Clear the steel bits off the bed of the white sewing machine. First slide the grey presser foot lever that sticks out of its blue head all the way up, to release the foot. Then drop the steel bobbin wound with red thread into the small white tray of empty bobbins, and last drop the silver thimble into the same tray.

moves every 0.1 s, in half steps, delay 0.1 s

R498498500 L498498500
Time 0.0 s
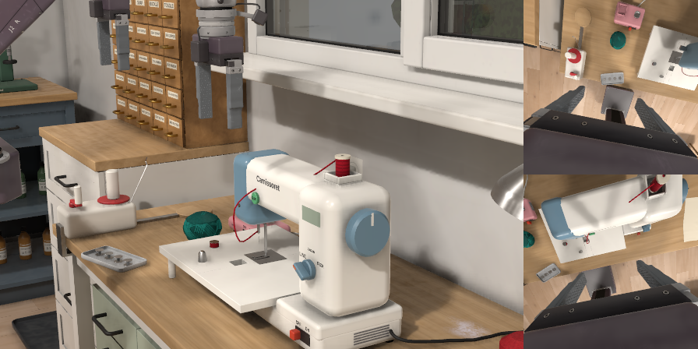C514 R478574632500600500547500412110e417500614 L417560733500600500547500412110e361492702

L503504497500502498500
L512514493503504495500
L528532487505506489500
L547550479508510484500
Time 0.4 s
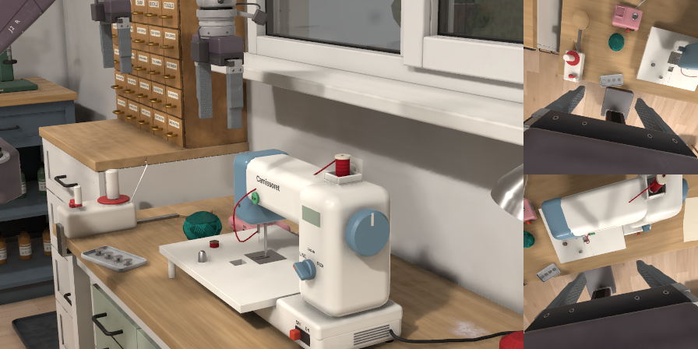C514 R478574632500600500547500412110e418500614 L420564732504600502544500410110e361492701

L563564473509512480500
L569572470510514476500
L574576469511514472500
L574576469509514471500
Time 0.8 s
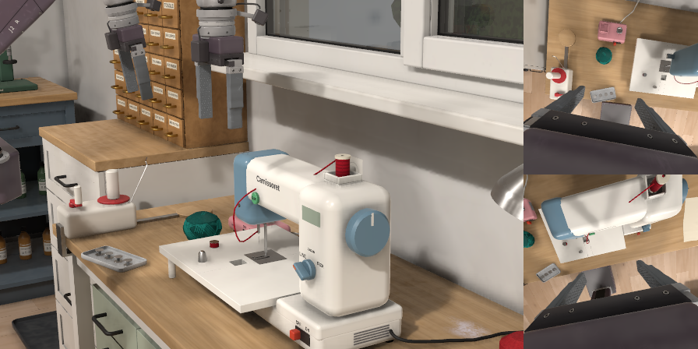C514 R479574632500600500547500412110e418500614 L433577727518598508537501407110e363493699

R496498499 L574574469509512471500
L574574467509512471500
L572574467508512469500
L572574467508512469500
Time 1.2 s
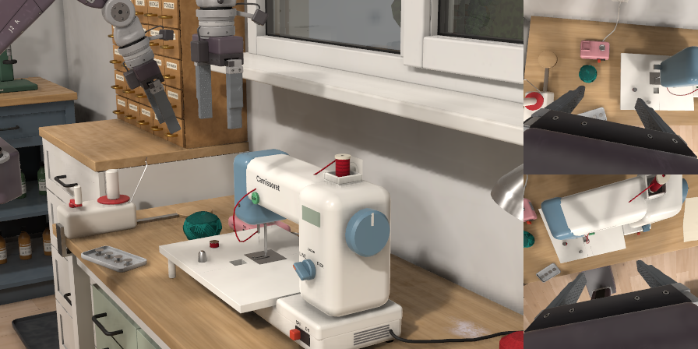C514 R478574632500600500547500412110e417500614 L449594720537592512528501404110e370497697

L574574467508510469500
L574572467506510467500
L575572465507510465500
L572572467507508465500
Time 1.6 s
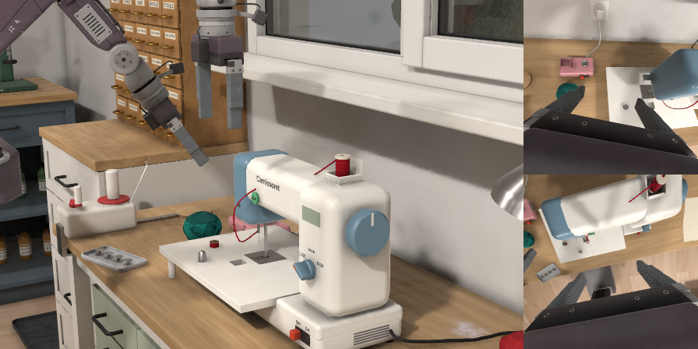C514 R478574632500600500547500412110e417499614 L468612713560579513520500402110e385510696

L571568471506508468500
L570562477503508472500
L566558486502504478500
L561554495502502484500
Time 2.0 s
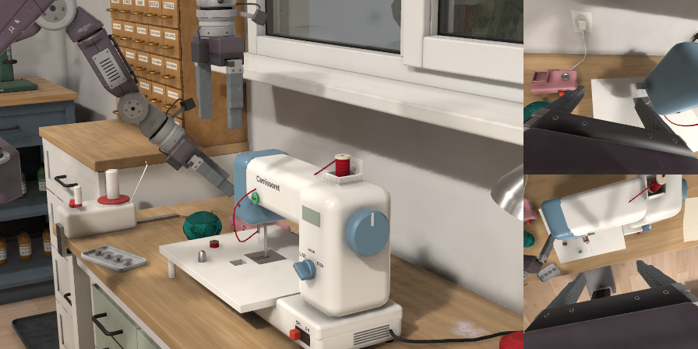C514 R478574632500600500547500412110e417499614 L481625708574567512516500401110e394524694

L550542498501502490500
L535528501
L520514503
L505504503500500498500
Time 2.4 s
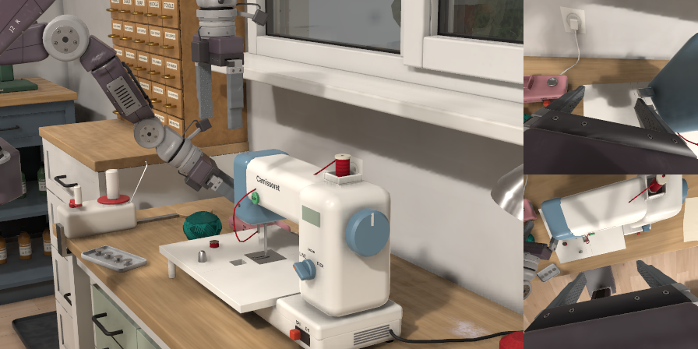C514 R479574632500600500547500412110e417499614 L491633708577562511515500401110e399540694

hold
hold
L498498500
hold
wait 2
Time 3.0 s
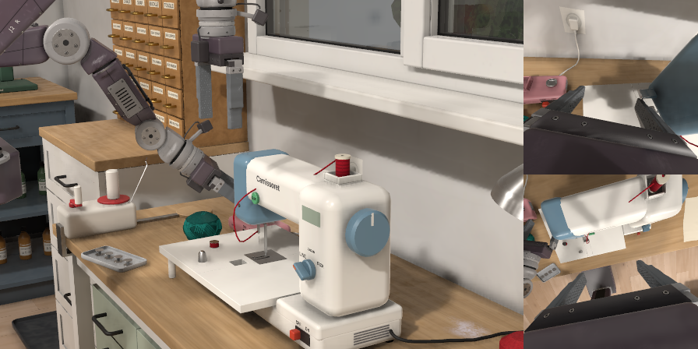C514 R478574632500600500547500412110e417499614 L492633708578562512515500401110e399541694

hold
hold
L496496501
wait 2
L498496500
L498486500
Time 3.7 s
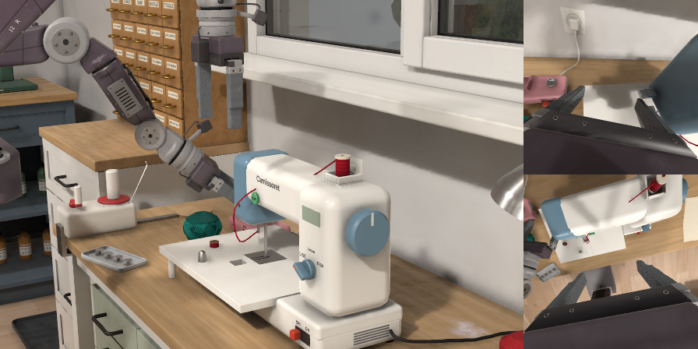C514 R478574632500600500547500412110e417499614 L492633708578562512515500401110e399541694

L496478501
L498470501
L500466502
L500464500
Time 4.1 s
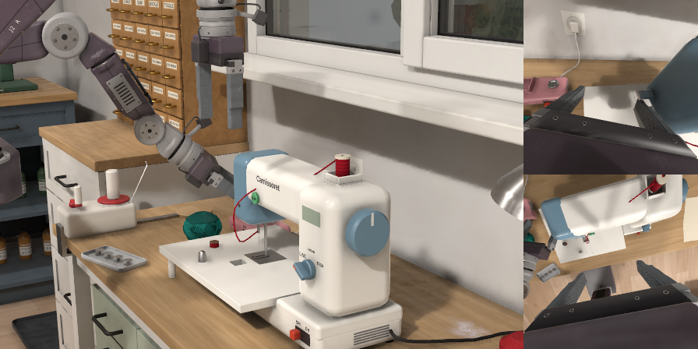C514 R479574632500600500547500412110e417499614 L491630708578562512514500401110e398538694

L500472500
L500484500
L500490502
hold
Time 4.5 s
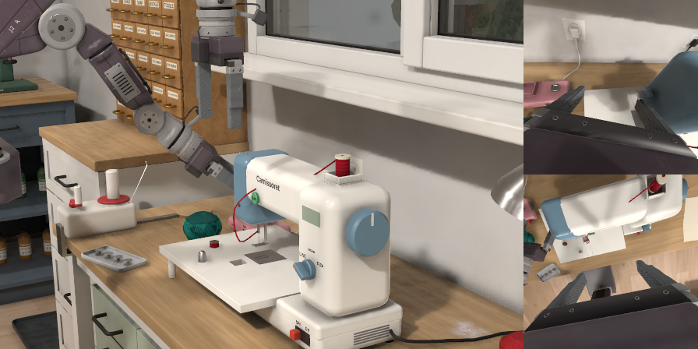C514 R478574632500600500547500412110e417500614 L491625708577562511514500401110e397534694

hold
L494494500498498501460
L484496498497500505460
L470504495497500514460
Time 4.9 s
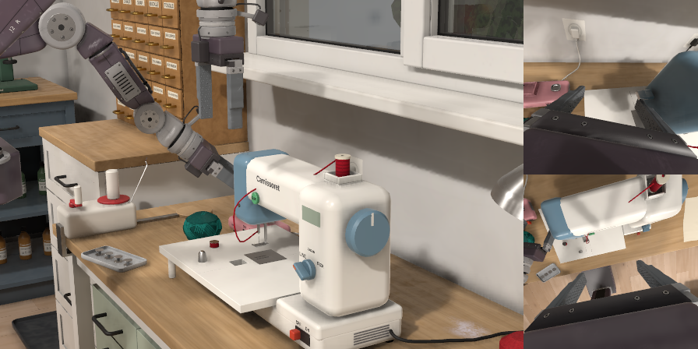C514 R479574632500600500547500412110e417499614 L491625708577563512514501401110e397533694

L455516491496500524460
L449524483495500530466
L448532477494502533500
L454538470494506533500
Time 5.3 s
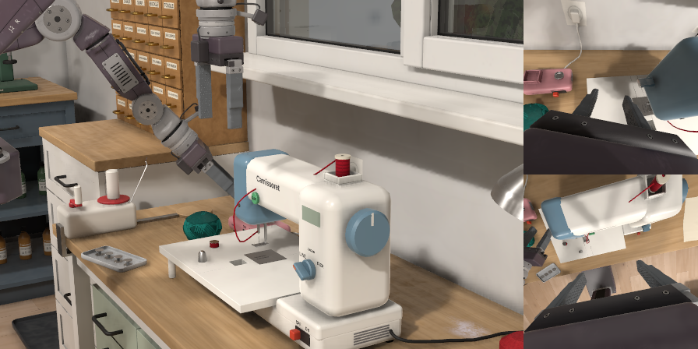C514 R478574632500600500547500412110e417499614 L482629705564576509514500401043e396529693

L459544465495506534500
L466546464496506532500
L470540465497506526500
L478528474498506518500
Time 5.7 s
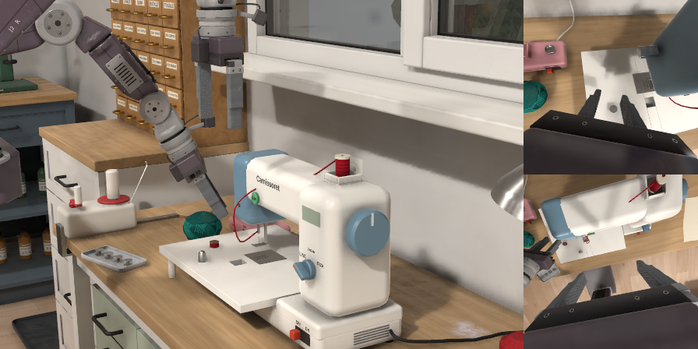C514 R478574632500600500547500412110e417499614 L474638698545589504510500400043e398534690

L486518484499504512500
L492508492
hold
hold
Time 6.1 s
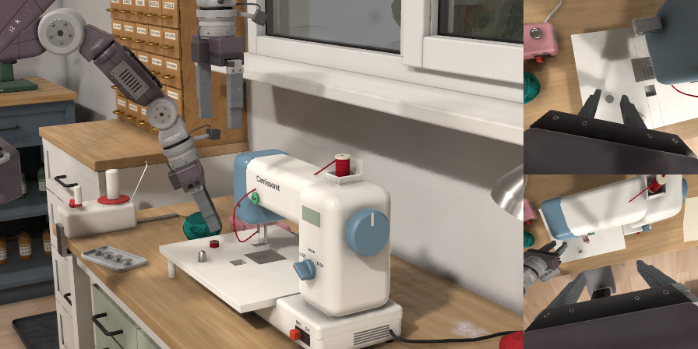C514 R478574632500600500547500412110e417499614 L472642695538593503507500400043e399536689

hold
hold
L498506501
L498516501
L498528501
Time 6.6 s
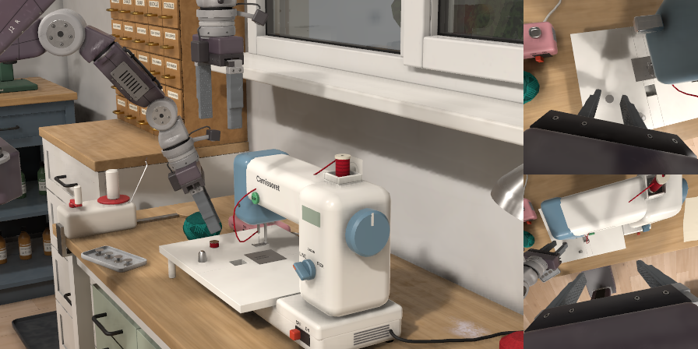C514 R478574632500600500547500412110e417499614 L472644695538593503507500400043e399538689

L498536500
L498532500500500500500
L498522500
hold
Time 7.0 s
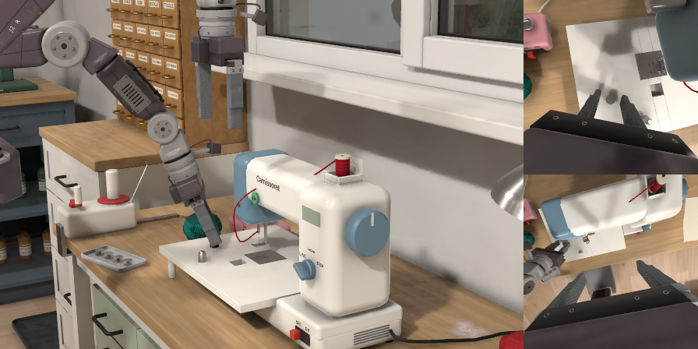C514 R479574632500600500547500412110e417499614 L472651695537593503507500400043e400543689

L498500501
L498498501
hold
L498498500500500500460
L498498500500500500460
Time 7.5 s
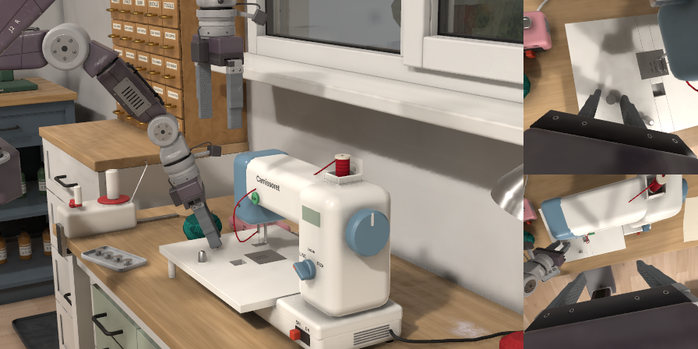C514 R478574632500600500547500412110e417499614 L472651695537593503507500400042e400544689

L498498501500500500460
L498498501500500500481
L498496501
L498484500499498498500
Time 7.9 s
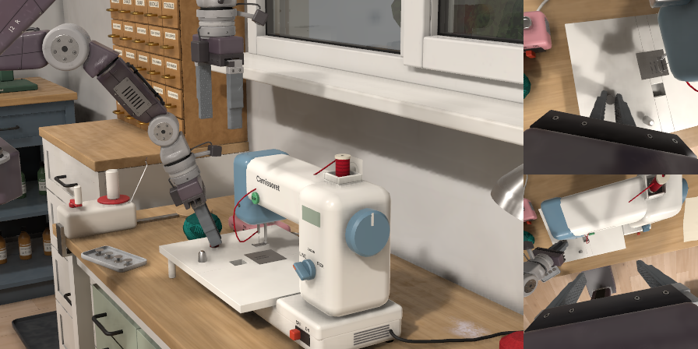C514 R478574632500600500547500412110e417499614 L472651695537593503507500400019e400544689

L493468502497494495500
L476450513493484494500
L455442524489476495500
L427458537490472499500
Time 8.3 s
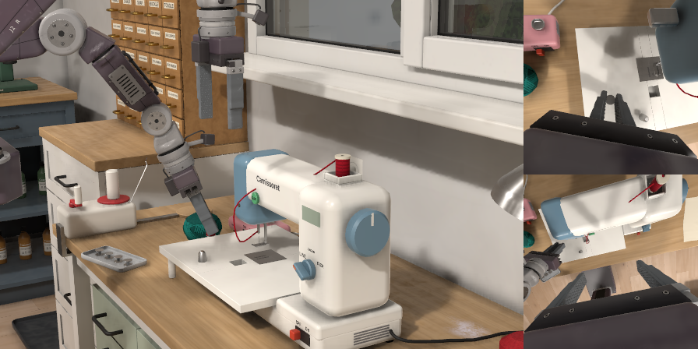C514 R479574632500600500547500412110e417499614 L468642697541591503518495402019e397532691

L405482550493470504500
L397496554494466507500
L397502556494466507500
L394508560499464506500
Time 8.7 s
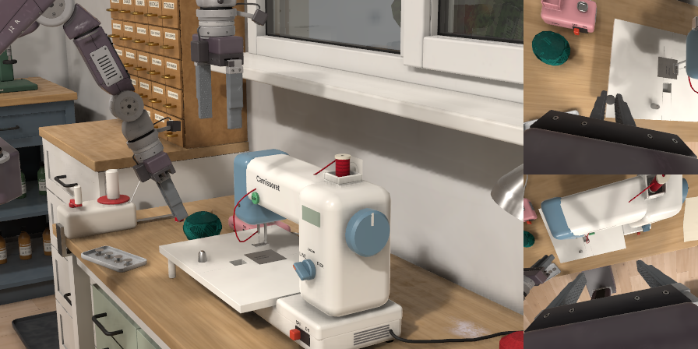C514 R478574632500600500547500412110e417500614 L448639708537593507541491409019e391521697

L392516559500464506500
L396532558504462507500
L404552552506464508500
L429572538509472506500
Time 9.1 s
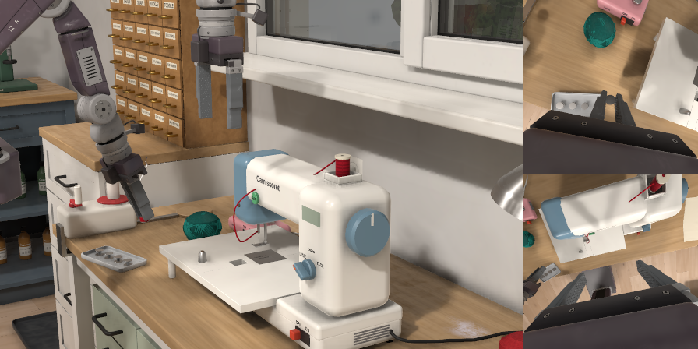C514 R478574632500600500547500412110e417500614 L427646719530594518564494423019e390520702

L457582524511480505500
L479566511510488502500
L491542502506494500500
L496520499
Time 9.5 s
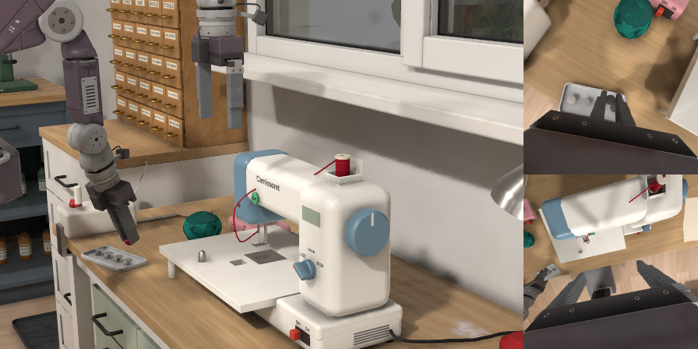C514 R479574632500600500547500412110e417500614 L422659723526593527571500430019e395533702

hold
hold
hold
hold
hold
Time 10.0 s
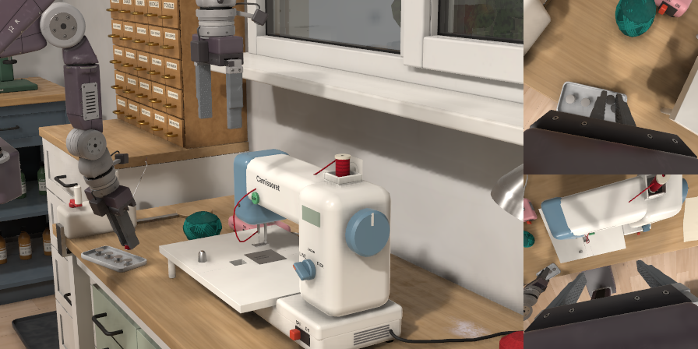C514 R478574632500600500547500412110e417500614 L422660723526593527572500430019e396534702

hold
L500500498
hold
hold
hold
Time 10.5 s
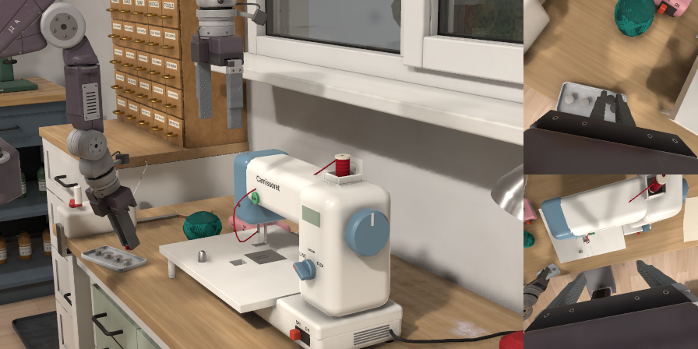C514 R478574632500600500547500412110e417500614 L422660722526593527571500430019e396534702

L498504501
L498512500
L498520500
L498524500
L500522500
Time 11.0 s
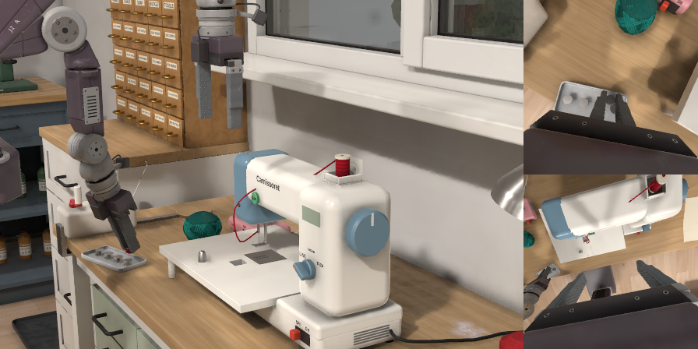C514 R478574632500600500547500412110e417500614 L422664722526593527572500430019e397538702

L500516500
L498508500
hold
hold
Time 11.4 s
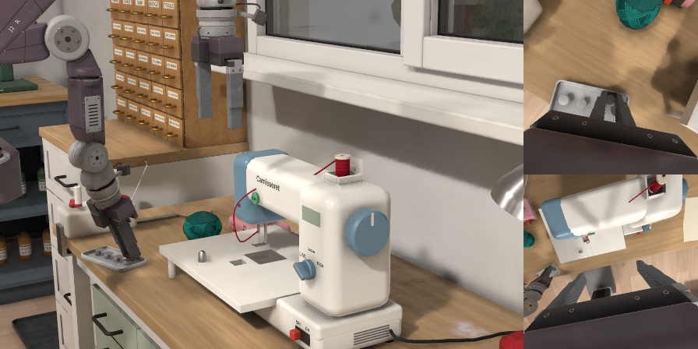C514 R478574632500600500547500412110e417500614 L422667722526593527571500430019e397540702

L498498501500500500517
hold
L498498500
hold
L498496500
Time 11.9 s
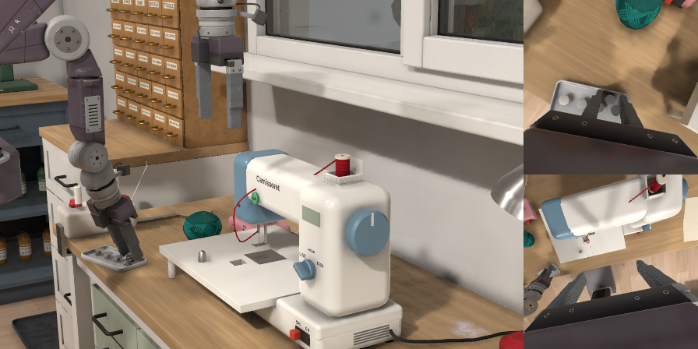C514 R478574632500600500547500412110e417500614 L422667723526593527571500430036e397540702

L498484500498500500500
L498468500496502501500
L499442496494506500500
L505418489490510499500
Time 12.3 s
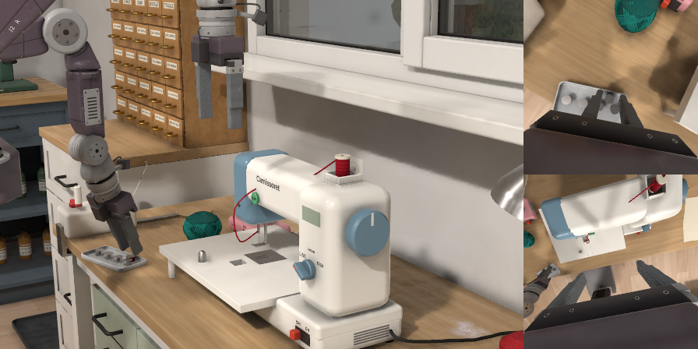C514 R478574632500600500547500412110e417500614 L422662722526593524571499429036e396537703

L519406474489518501500
L533410459489526501500
L547430444492534500500
L556454434494538500500
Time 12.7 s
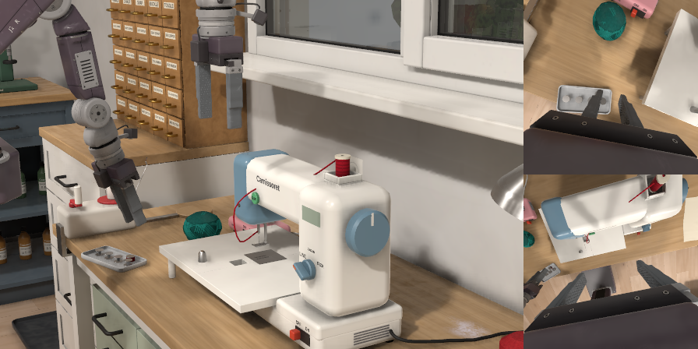C514 R478574632500600500547500412110e417500614 L429642714529595512556493418036e389517700

L566476426496538501500
L572488421498538501500
L573494415500540500500
L576496414502540499500
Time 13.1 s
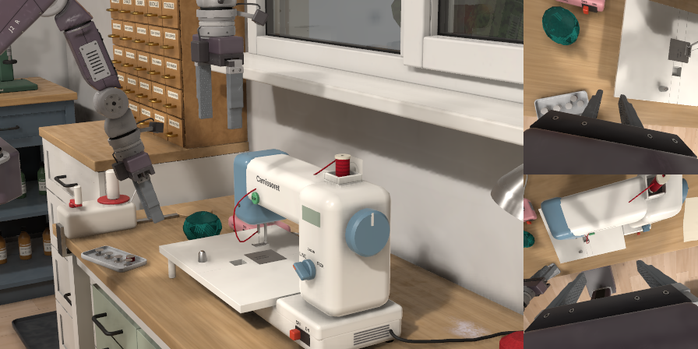C514 R478574632500600500547500412110e417500614 L443639698530595503531493405036e391519692

L576500412504540499500
L576504414505538497500
L573506417505536495500
L564508426505532495500
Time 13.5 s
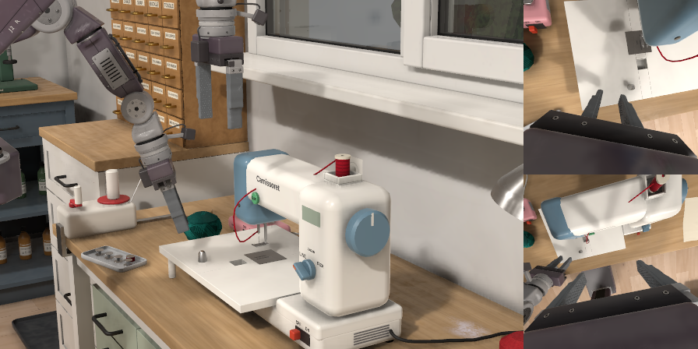C514 R478574632500600500547500412110e417499614 L458640683531595499507496400036e395525685

L547508446505522497500
L527506466503514497500
L513502483
hold
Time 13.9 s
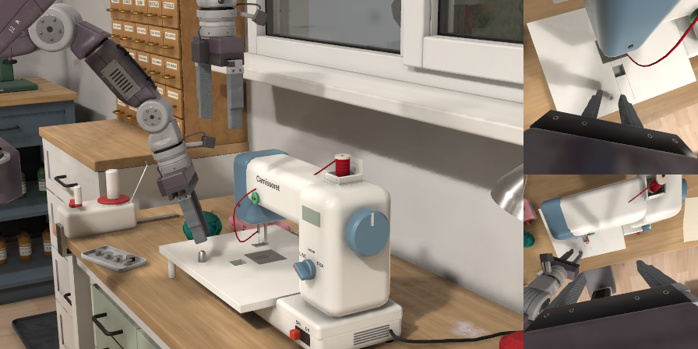C514 R479574632500600500547500412110e417499614 L467641672532595497492500400036e398533679

hold
hold
hold
L498506500
L498514500
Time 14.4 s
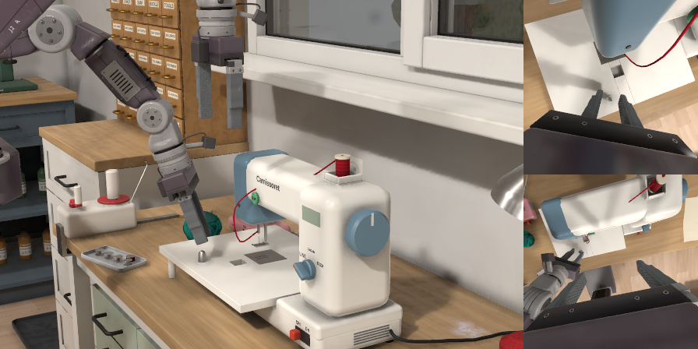C514 R478574632500600500547500412110e417500614 L467642672532595497492500400036e398534678

L498526501500502498500
L498536501
L498532501
L498520500
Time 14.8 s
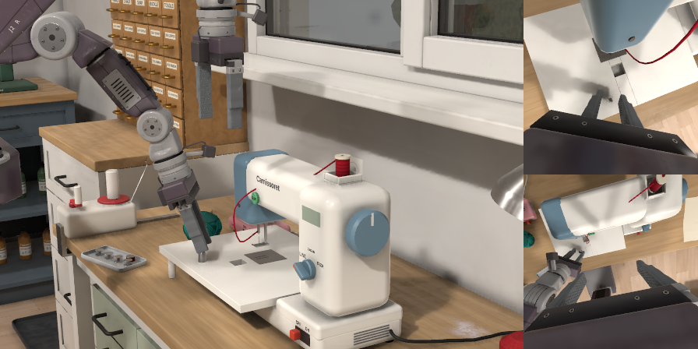C514 R478574632500600500547500412110e417500614 L467648672533594497491500400036e399540678

L496508499
hold
L498498501
hold
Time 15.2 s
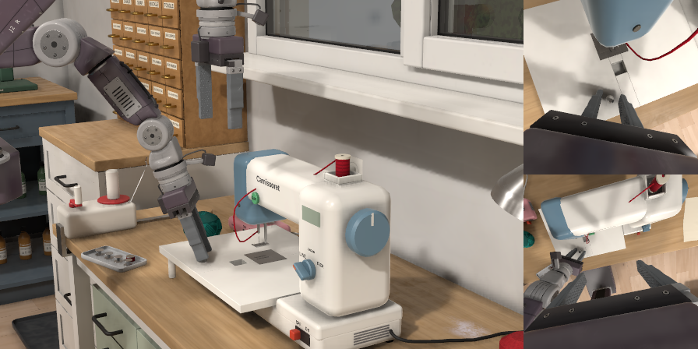C514 R478574632500600500547500412110e417499614 L467650672533594497491500400036e399541678

L498498501500500500464
hold
hold
hold
